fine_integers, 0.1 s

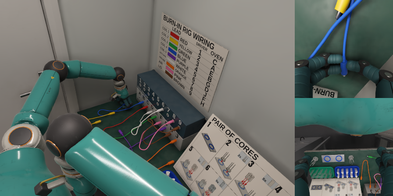R 197 -64 326, 1 0 -100, 0 100 0, 126, tips 0 -75 146, 12 74 147, -12 74 147. L 576 511 -2, 14 1 -99, -30 95 -4, 5, tips 0 12 128, 12 -9 128, -12 -11 130. Base. Camera 169 -317 840, 43 63 -64, 85 -52 6
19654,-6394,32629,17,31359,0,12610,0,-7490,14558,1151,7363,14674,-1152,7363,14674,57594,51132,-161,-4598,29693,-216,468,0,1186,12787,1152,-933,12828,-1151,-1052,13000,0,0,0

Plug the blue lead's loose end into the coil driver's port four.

19729,-6336,32625,16,31365,-9,12610,0,-7487,14559,1151,7360,14675,-1152,7360,14675,57586,51261,-556,-4607,29715,-174,0,0,-150,11996,1151,-43,12425,-1152,178,12369,5,0,-1
